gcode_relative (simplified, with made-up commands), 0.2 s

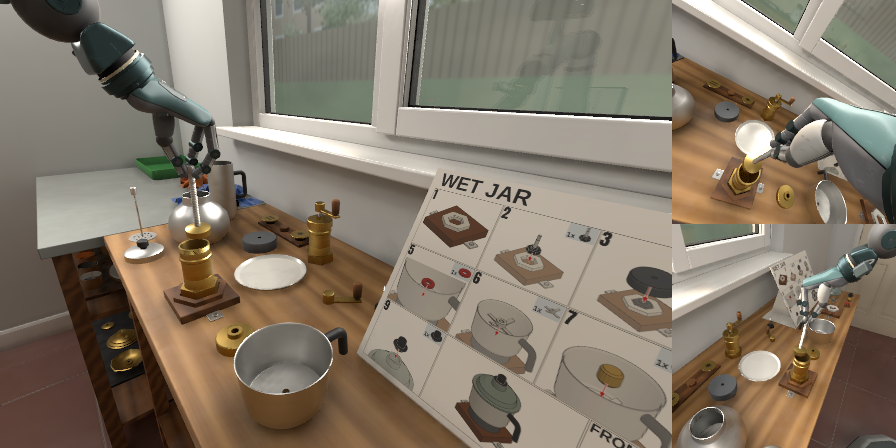R 569 62 1038, 4 20 -98, 98 -20 0, 0, tips 15 38 125, 24 49 125, 6 55 125. Base. Camera 398 -480 1152, 62 70 -36, 75 -66 2

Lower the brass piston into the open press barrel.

G91 G1 X-1.0 Y2.6 Z-4.4 A-0.1 B0.0 C0.8 S0.0
